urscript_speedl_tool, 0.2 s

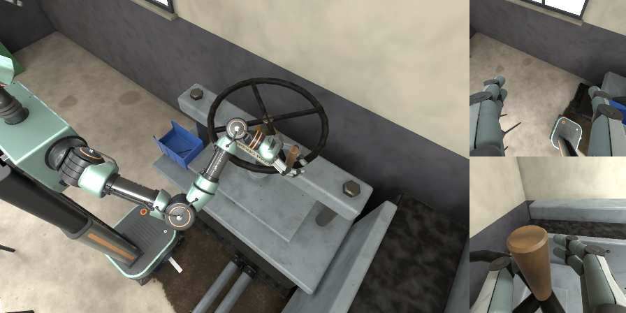R 208 702 394, 86 30 -40, -42 1 -91, 16, tips 0 -17 145, 12 16 146, -12 16 146. L -878 505 1001, 13 77 62, 97 4 -24, 126, tips 0 75 145, 12 -74 147, -12 -74 147. Camera 1247, 0 85 52, 100 0 0

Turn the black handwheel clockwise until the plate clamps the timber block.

speedl(in_tool([-0.033, 0.082, -0.141, -0.21, 0.22, 0.05]), a=5) # right
rq_move(245) # right
set_thumb([0.000, -0.015, 0.007]) # right
set_index([0.000, 0.017, 0.008]) # right
set_middle([0.000, 0.008, 0.008]) # right
speedl(in_tool([0.001, 0.003, 0.000, 0.00, 0.00, 0.00]), a=5) # left
rq_move(0) # left
set_thumb([0.000, 0.000, 0.000]) # left
set_index([0.000, 0.000, 0.000]) # left
set_middle([0.000, 0.000, 0.000]) # left
